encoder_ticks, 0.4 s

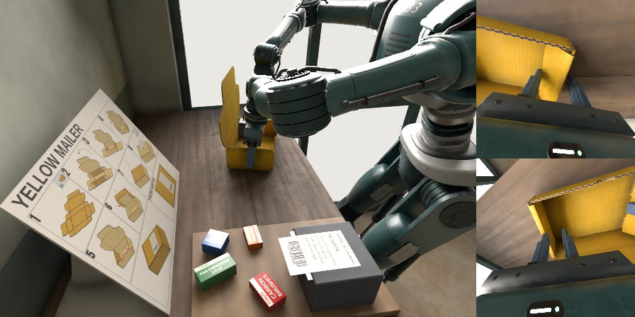R joints 92 28 -108 101 -98 72 -107, 459 -92 896, 12 -1 -99, -4 100 -2, 25. L joints 79 30 -100 101 -109 76 -101, 446 92 856, 11 0 -99, -6 100 0, 51. Torso joints 413. Base. Camera 314 782 1296, 20 -82 -53, -97 -22 -3
3095,2364,816,3194,929,2862,827,25,2948,2387,915,3200,809,2911,894,51,413,0,0,2048

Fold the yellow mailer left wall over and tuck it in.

3079,2367,812,3190,922,2839,823,24,2941,2393,910,3194,804,2903,886,0,412,0,0,2048
